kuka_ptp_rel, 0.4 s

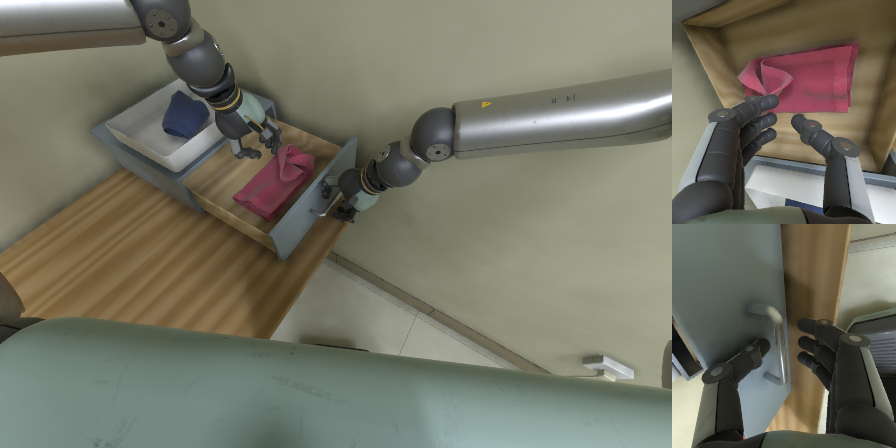R joints 102 25 -116 114 -35 -10 -71, 506 54 69, 23 50 -83, -35 -76 -55, 32, tips 0 -25 145, 23 24 146, 0 24 147, -23 23 147. L joints 119 48 -116 111 -66 6 112, 569 229 165, 27 -12 -96, -73 62 -28, 16, tips 0 18 144, 23 -15 146, 0 -16 146, -23 -15 146. Torso joints 674. Base. Camera 123 8 586, 52 6 -85, 11 -99 0

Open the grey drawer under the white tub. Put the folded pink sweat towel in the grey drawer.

R: PTP_REL {A1 0.04, A2 -0.01, A3 0.03, A4 -0.05, A5 -0.03, A6 0.08, A7 0.02}
R: GRIP(34.5)
L: PTP_REL {A1 8.54, A2 8.75, A3 -2.65, A4 9.21, A5 -7.58, A6 6.58, A7 -13.78}
L: GRIP(37.3)
L: SET_thumb({thumb_x 0.0, thumb_y 7.4, thumb_z 0.6})
L: SET_index({index_x 0.0, index_y -7.6, index_z 0.0})
L: SET_middle({middle_x 0.0, middle_y -7.9, middle_z 0.7})
L: SET_ring({ring_x 0.0, ring_y -7.5, ring_z 0.3})
